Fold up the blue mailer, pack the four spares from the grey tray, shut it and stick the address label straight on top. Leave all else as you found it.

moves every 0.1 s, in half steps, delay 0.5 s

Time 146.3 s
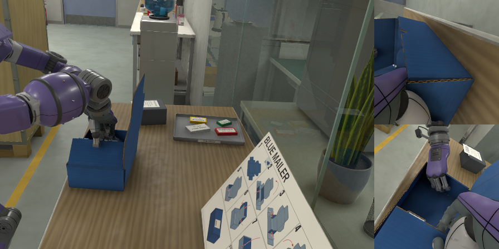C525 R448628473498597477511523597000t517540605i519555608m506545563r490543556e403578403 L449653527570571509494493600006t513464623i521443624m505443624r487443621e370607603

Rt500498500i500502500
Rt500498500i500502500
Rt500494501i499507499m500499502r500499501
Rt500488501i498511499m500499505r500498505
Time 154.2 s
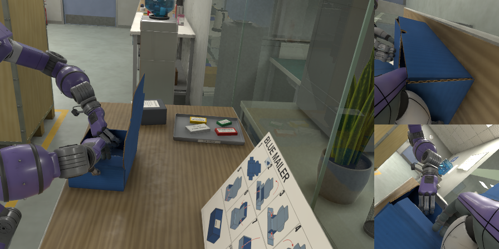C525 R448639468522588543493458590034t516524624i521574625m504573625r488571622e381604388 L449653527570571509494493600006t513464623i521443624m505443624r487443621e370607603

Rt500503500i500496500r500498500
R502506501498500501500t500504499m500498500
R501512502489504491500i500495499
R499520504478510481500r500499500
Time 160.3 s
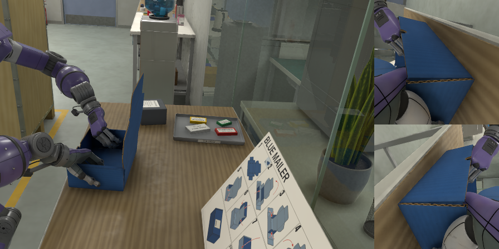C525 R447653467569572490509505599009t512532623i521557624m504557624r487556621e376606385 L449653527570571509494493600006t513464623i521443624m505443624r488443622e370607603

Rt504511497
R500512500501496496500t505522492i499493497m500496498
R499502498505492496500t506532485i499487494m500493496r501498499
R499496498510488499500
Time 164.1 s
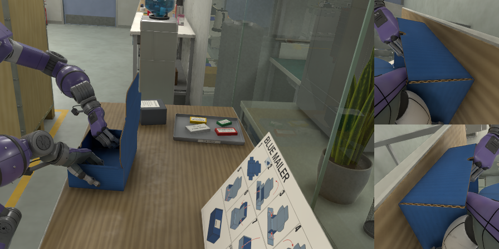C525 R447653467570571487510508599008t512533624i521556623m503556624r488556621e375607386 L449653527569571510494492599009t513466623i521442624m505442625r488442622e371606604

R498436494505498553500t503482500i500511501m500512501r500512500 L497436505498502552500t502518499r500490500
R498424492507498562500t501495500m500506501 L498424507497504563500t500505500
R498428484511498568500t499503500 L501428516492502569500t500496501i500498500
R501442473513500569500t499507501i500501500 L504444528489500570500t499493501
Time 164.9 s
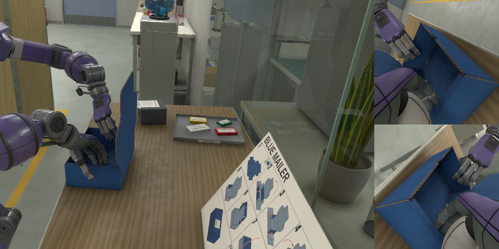C525 R446641466544589490507508599056t516507624i521578625m504579625r487578622e383596386 L447641528544590508498492600057t516493623i521422625m505421625r488421622e379596603

hold
hold
hold
hold
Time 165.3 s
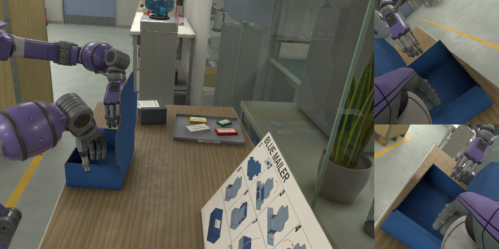C525 R445633460505600499505501600050t515514625i521579625m504579626r487580622e389592389 L446633534504600500499500600051t515486624i521421625m505421625r488420622e387592598

R501502498
hold
hold
R499502498
hold
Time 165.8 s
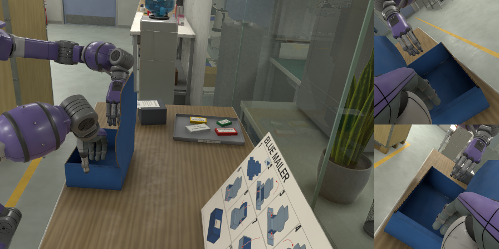C525 R445632459500600500506500600050t515514625i521579625m504579626r487580622e390592390 L446632535500600499499501600050t515486624i521421625m505421625r488420622e388591597

hold
R492514502 L490514503
R487528504 L483530505
R488536503 L487536504
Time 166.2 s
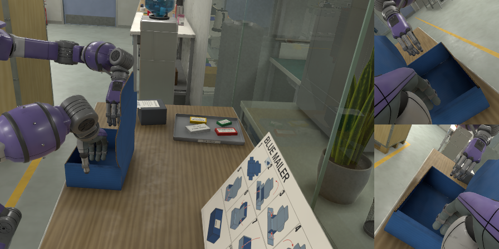C525 R445632459500600500506500600050t515514625i521579625m504579626r487580622e389592390 L446632535500600500499500600050t515486624i521421625m505421625r488420622e388591597

R496532501 L494530502
R498534499 L498532501m499499501
R499538496m500503502 L499536502m499498502
R499536496m500504504 L501536504m500497504
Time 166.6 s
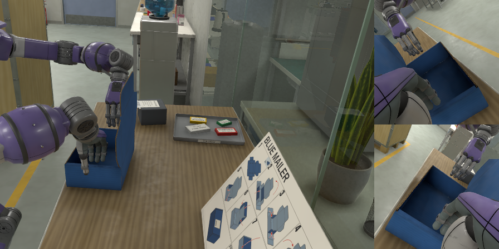C525 R444634459500600500506500600050t515514625i521579625m504579626r487580622e389592390 L445634535500600500498500600050t515486624i521421625m505421625r488420622e387592598

R498532494 L502532506
R498518494 L502518506i501498501m500496505
R498500494m501505506 L500500506
R499482496m501507506e506482498 L499484504m499495505
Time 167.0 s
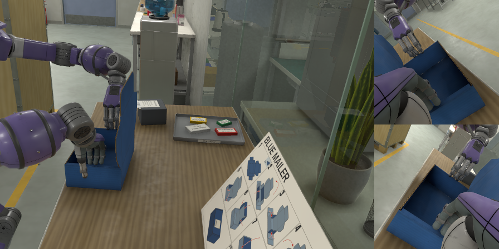C525 R443637460502600502506498600048t515514625i521579625m504576622r487580622e388594389 L444637534501600497498503600049t515486624i521422625m504423622r488420622e385593599

R499470498m501508505 L501470502i501498500m499495504
R500474500 L500472500i500500499
R498486501m500499499 Lm500501499
R500498500m500496497 Li499501500m501503497
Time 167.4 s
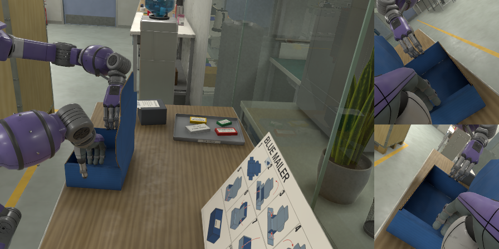C525 R443637460502600503506497600048t515514625i521580625m504576622r487580622e387595389 L444636535501600497499503600049t515486624i521421625m504423623r488420622e385594599

hold
hold
hold
R500518500 L500518500
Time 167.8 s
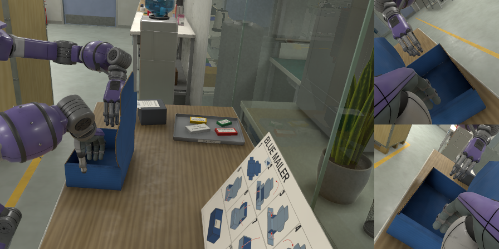C525 R443632460500600500506500600052t515514625i521580625m504584628r487580622e388592389 L444632535500600499499501600052t515486624i522420625m503417628r488420622e386592599

R500534500 L500534500
R500540500 L500540500
R500532500 L500532500
R499532498m499500501 L501534502
R501536496 L501538502
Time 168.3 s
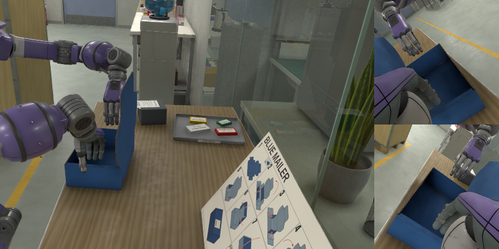C525 R443632460500600500506500600050t515514625i521580625m505580625r487580622e389592389 L444632535500600500499500600051t515486624i521421626m504420625r488420622e386592599

R500536494m499502503 L501538504m499497504
R502534493 Le500502500
R502534493m500502505 L500536506i501499500m499495506
R502530493m500503505 L500534508m499494506
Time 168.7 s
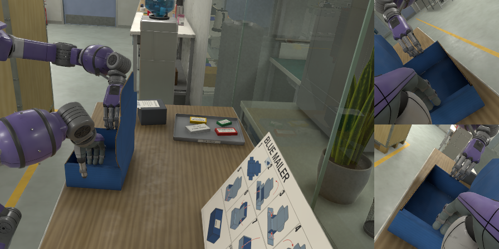C525 R443637460502600502506498600049t515514625i521579625m504578623r487580622e388594389 L444637535501600497498503600049t515486624i521422625m504423622r488420622e385594598

R502514493m500503506 L502518508m499493507
R502496493m500504506 L502500508m499491507
R503472495m500502504 L502482506m499490507
R501458496i500498500m500500502 L501470502m499490505
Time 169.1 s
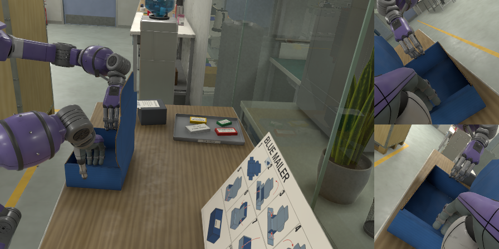C525 R443638461502600503505497600049t515514625i521579625m504577622r487580622e387595389 L444637534502600496499504600048t515486624i521421625m504424621r488420622e385594598

R499468498m500498499 L499474498i499501500
Rm500497497 Lm501503497
Lm501505496
Lm501505496
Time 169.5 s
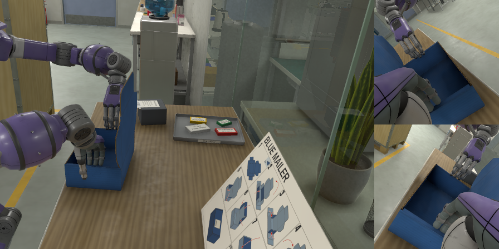C525 R443637460500600501506499600052t515514625i521581625m504582628r487580622e388595389 L444636535500600498499502600050t515486624i522420625m504422626r488420622e385593599

Rm500500499 L500502500
L501516498
L501532496
L501538498
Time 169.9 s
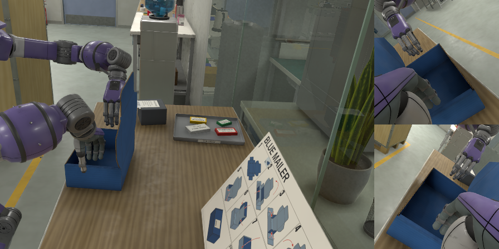C525 R443632459500600500506500600050t515514625i521579625m504580626r487580622e388592389 L444632535500600499499501600052t515486624i521421625m504417628r488420622e386592599

L502532499
L501530502
L501534504m499498503
L502536506
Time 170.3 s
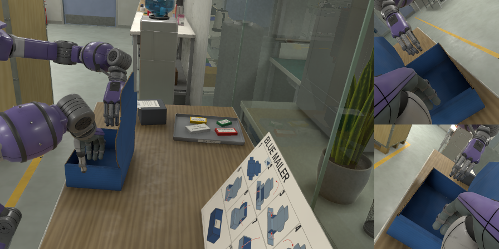C525 R443632459500600500506500600050t515514625i521579625m504579625r487580622e388592389 L444634535500600500499500600050t515486624i521421625m504421625r488420622e386592599

L500536506m499495505
Li501499500m498494506
Lm498493507
Lm498492508
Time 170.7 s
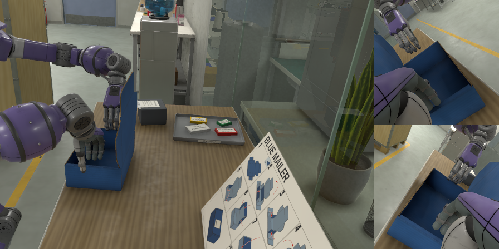C525 R442632459500600500506500600050t515514625i521579625m504579625r487580622e388592389 L444637534501600497499503600049t515486624i521422625m505423622r488420622e386594598

hold
L503532510i499500500
L502518508m498489507
L502500508m498489507
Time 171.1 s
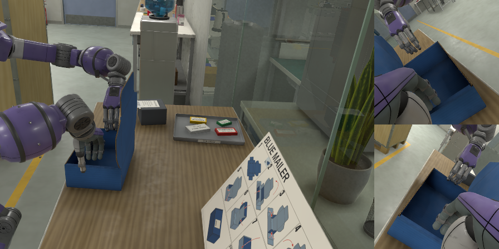C525 R442632459500600500506500600050t515514625i521579625m504579625r487580622e388592389 L444637533501600496499504600048t515486624i521421625m505424621r488420622e385595598

L502484506m498489506e506480500
L502472501
L502472499m500501498
Lm501506496
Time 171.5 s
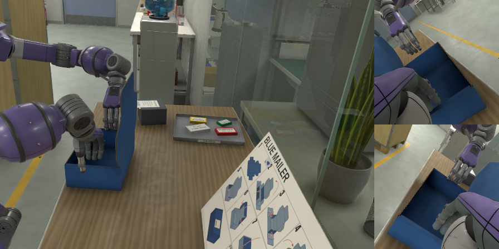C525 R442632459500600500506500600050t515514625i521579625m504579625r487580622e388592389 L444637533501600496499504600049t515486624i521420625m504424623r488420622e385595598

hold
L500500500m501503498
R496496501499502498500 L496496499499496498500
R481476505501514489500 L480476495499484488500
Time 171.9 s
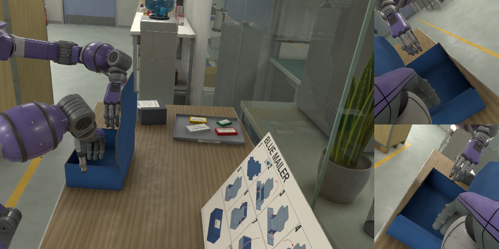C525 R443632459500600500506500600050t515514625i521579625m504579625r487580622e388592389 L445633534500600499499501600054t515486624i521420625m502414630r488420622e386592598

R462456511502528479500 L462456492498472480500
R454448513503532474500e450466454 L454446490497470476500
R457456510502528479500 L458456491496474480500
R466474497502524493500 L466476499497478490500
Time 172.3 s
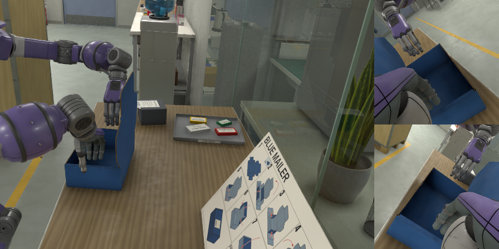C525 R443632459500600500506500600050t515514625i521579625m504579625r487580622e388592389 L444632534500600499498501600051t515486624i521420625m504420626r488420622e387591598

R466492483504522507500 L469492509497478503500
R450500464505530517500 L454500521497470513500
R434500452504538522500 L438500530497462518500
R440500457504532520500 L432500532497460518500
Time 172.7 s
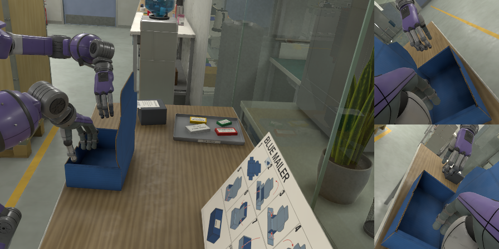C525 R435623462516599499526497597050t515514625i521579625m504579625r487580622e379586381 L437622533515599500479504598051t515486624i521420625m504420626r488420622e376587608

R460500470502522514500 L440500529496464516500
R481502485500512508500 L457502523497472513500
L475502513498484509500
L487500506499492504500
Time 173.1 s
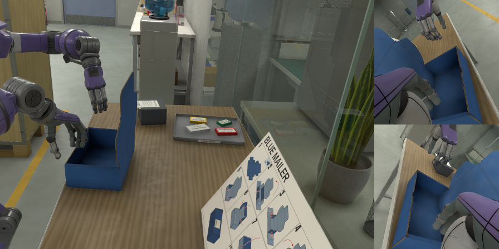C525 R427622457509600499543497590050t515514625i521579625m504579625r487580622e373584376 L429621535511599501462504592051t515486624i521420625m504420626r488420622e369585611

L496500501501498502500
L500500500
hold
R500498500
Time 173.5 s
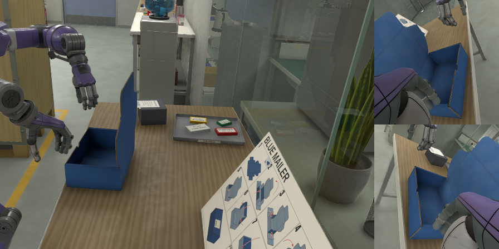C525 R419621451501600500555500583050t515514625i521579625m504579625r487580622e362580372 L418621541501600500442501581051t515486624i521420625m504420626r488420622e357581617

R500488500e500500500 L500488500e499496498
R500470500e499494502 L500470500e499490498
R502456499e499486504 L500454500499500498500e499484496
R502446499499500498500e500484506 L500446500e500484494
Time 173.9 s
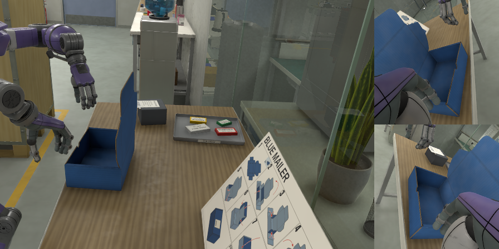C525 R419622451500600500555500583050t515514625i521579625m504579625r487580622e362580372 L417621541500600500440500580051t515486624i521420625m504420626r488420622e355580617

R500446500e500480506 L500448500e500480494
R500454500e498478507 L500454500e500478494
R500460500e498480509 L500460500e500480492
R500472500501500502500e494484510 L500472500e497484490
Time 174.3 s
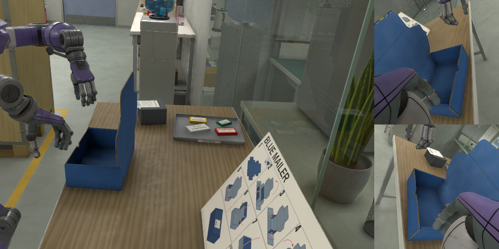C525 R419617451501600500555500584050t515514625i521579625m504579625r487580622e362580372 L417617541500600500440500580051t515486624i521420625m504420626r488420622e355579617

R500492500e494496510 L500492500501500502500e497496490
R500502500501500502500 Le498504494
hold
hold
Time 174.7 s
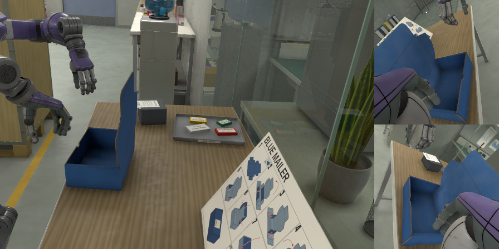C525 R419607451502600500555499584050t515514625i521579625m504579625r487580622e362576373 L417606541501600499440501580051t515486624i521420625m504420626r488420622e355575616

hold
hold
R500500500 B501502499
B502505497
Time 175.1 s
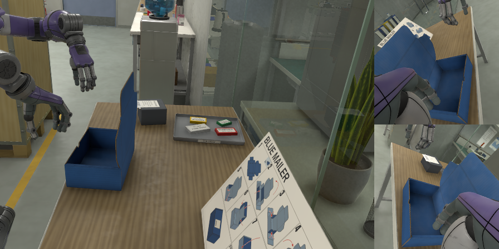C525 R419605451500600500555500584050t515514625i521579625m504579625r487580622e361574375 L417605541500600500440500580051t515486624i521420625m504420626r488420622e355574614

L501500502 B503508494
B504512491
B505516488
B507519486
B508522484
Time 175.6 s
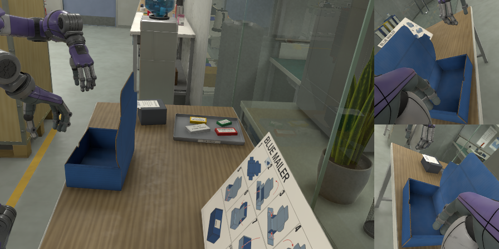C525 R419605451500600500555500584050t515514625i521579625m504579625r487580622e362574375 L417604541500600500440500580051t515486624i521420625m504420626r488420622e355574614

B510526482
B510528479
B511531477
B512534475
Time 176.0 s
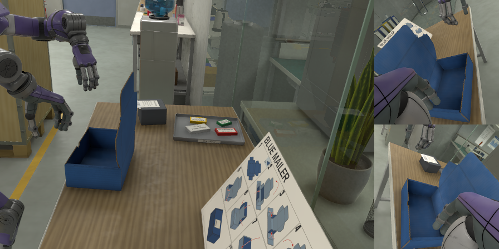C525 R420605453500600500557500582050t515514625i521579625m504579625r487580622e360574379 L419604543500600500442500581051t515486624i521420625m504420626r488420622e359574618

B513536475
B514536474
B515538472
B515539471
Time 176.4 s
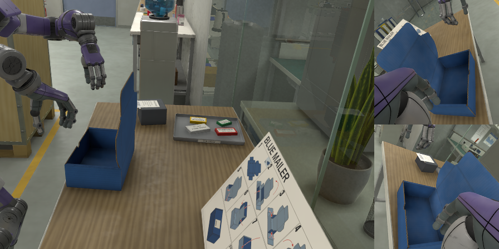C525 R421605459500600500561500579050t515514625i521579625m504579625r487580622e358574387 L425604548500600500446500584051t515486624i521420625m504420626r488420622e369574626

B515541470
B515541470
B515540470
B515540471
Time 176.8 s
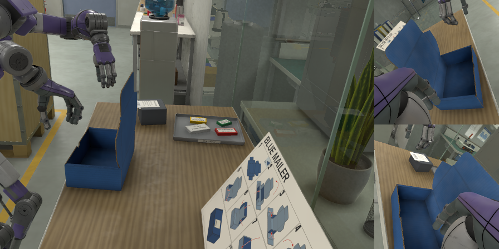C525 R424605467500600500567500574050t515514625i521579625m504579625r487580622e355574402 L435604556500600500453500588051t515486624i521420625m504420626r488420622e388574639

B515540470
B515539471
B515539472
B514537474
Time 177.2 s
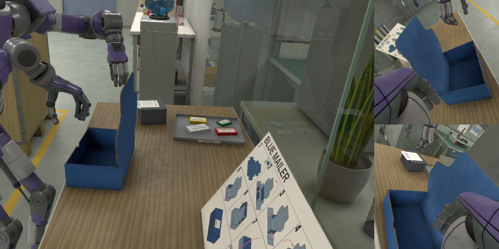C525 R427605474500600500573500569050t515514625i521579625m504579625r487580622e353574412 L445604562500600500460500592051t515486624i521420625m504420626r488420622e402574647

B513534475
B512532476
B511530478
B510527480
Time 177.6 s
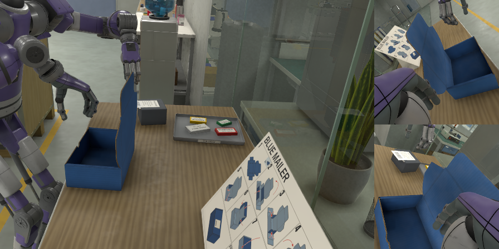C525 R431605481501600500578500562050t515514625i521579625m504579625r487580622e352574426 L456604567500600500468500595051t515486624i521420625m504420626r488420622e420574656

B508524482
B507521485
B506518487
B505514490
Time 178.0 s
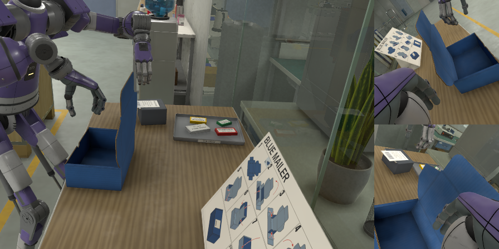C525 R435605488500600500583500556050t515514625i521579625m504579625r487580622e352574441 L468604571500600500476500597051t515486624i521420625m504420626r488420622e441574663

B504511492
B503508495
hold
hold
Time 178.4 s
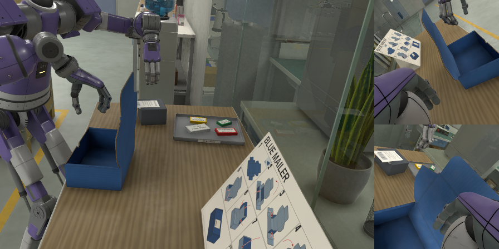C525 R438605491500600500585500552050t515514625i521579625m504579625r487580622e353574447 L474604573500600500480500598051t515486624i521420625m504420626r488420622e449574666

hold
hold
hold
R494502493500502500500t500502500i500498500m500499500r500498500 L519510503501496498500t500502500i500498500m500498500r500498500
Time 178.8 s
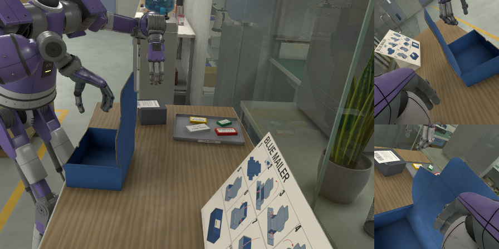C525 R439605493500600500587500550050t515514625i521579625m504579625r487580622e353574451 L478604575500600500483500598051t515486624i521420625m504420626r488420622e455574668

R484504482500506500500t500505500i500495500m500495500r500495500 L540524503500492494500t500507500i500493500m500493500r500492500
R473508464500510500500i500495500 L572542505501488489500t500511500i500489500m500489500r500488500
R464510454500514500500t500505500i500495500m500495500r500495500 L595556506502484485500
R458512447500516500500t500501500i500499500m500500501r500496500 L610562506501480483500
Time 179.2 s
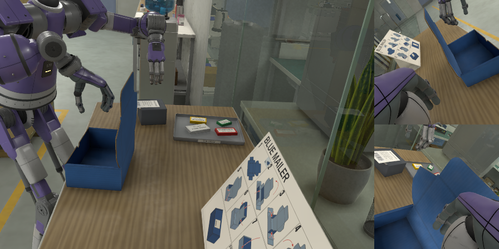C525 R439605493500600500587500550050t515514625i521579625m504579625r487580622e353574451 L477604575500600500482500598051t515486624i521420625m504420626r488420622e455574668

R455512444500516500500t500506499i500496499m500499500 L614566507503478482500
R457512444500516500500t500501500i500499500m500498500 L616566507503480481500
R457514444500516500500t500505499i500497499 L614568507503480481500
R457514444500516500500t500510498i500494499m500496499 L600578507501482483500
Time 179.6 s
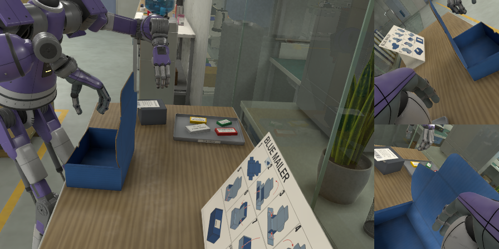C525 R436605490500600500589500546042t515518625i521575626m504576625r487576622e348571451 L486609575504600500478501597063t515492625i521414625m504414626r488413622e455576667

R458512447501516502500t500499500i500500501m500499500 L578584505503486487500
R462510453501514502500i500502501 L547584503502492491500
R467510457500512500500 L519574501
R477506469500508500500 L502546501
